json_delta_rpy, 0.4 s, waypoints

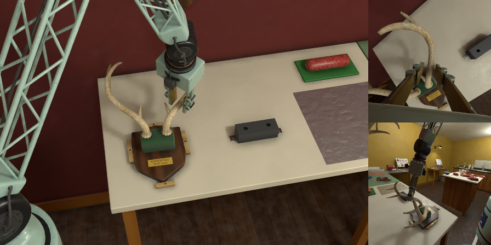R 634 287 155, 8 25 -97, 51 -85 -17, 42. Camera 188 -734 1312, 27 60 -75, 90 -43 -2

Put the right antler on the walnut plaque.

{"arm": {"position": {"x": -8.5, "y": -31.2, "z": 57.5}}}
